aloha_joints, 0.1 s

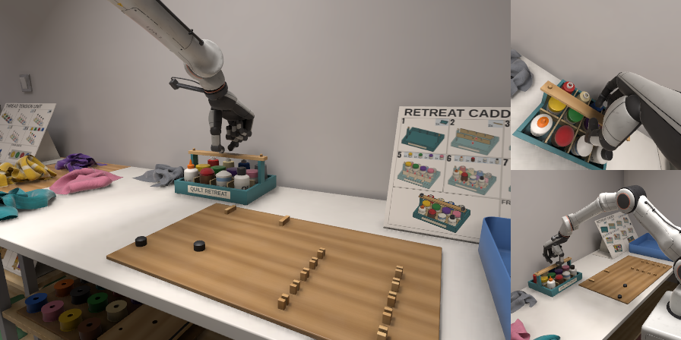R joints 11 45 72 0 30 -19, 845 -111 122, -1 0 -100, 100 -9 -1, 19, tips 24 38 155, 25 92 157, 9 63 93, -14 59 82, -31 57 75. Torso joints 511. Base. Camera -17 -573 298, 89 38 -23, 39 -92 -1
[0.184, 0.793, 1.258, -0.002, 0.532, -0.329, 0.14, 0.024, 0.038, 0.155, 0.025, 0.092, 0.157, 0.009, 0.063, 0.093, -0.014, 0.059, 0.082, -0.031, 0.057, 0.075, 0.511, 0.000, 0.000, 0.000]

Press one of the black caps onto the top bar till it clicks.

[0.214, 0.696, 1.395, 0.060, 0.495, -0.392, 0.13, 0.024, 0.040, 0.155, 0.025, 0.093, 0.157, 0.009, 0.063, 0.102, -0.014, 0.057, 0.090, -0.030, 0.055, 0.082, 0.511, 0.000, 0.000, 0.000]
